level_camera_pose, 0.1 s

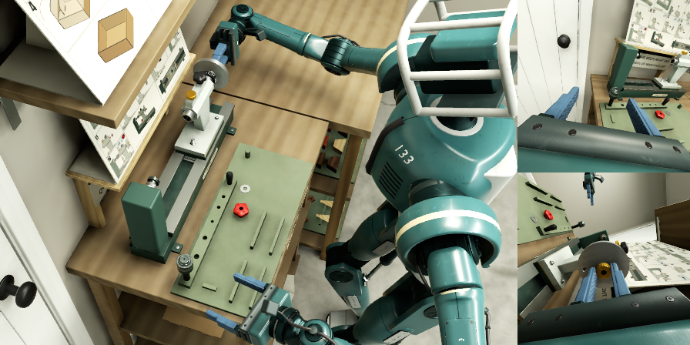R -71 1113 1158, -32 0 -95, -7 -100 3, 25. L -21 1127 520, -81 26 52, 54 1 84, 86. Base. Camera 1324, 3 80 59, 100 -4 0
R482778539468500405493400503025 L495782380419526552554501584086 B500500500

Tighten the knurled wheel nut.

R482778539468499405450415517016
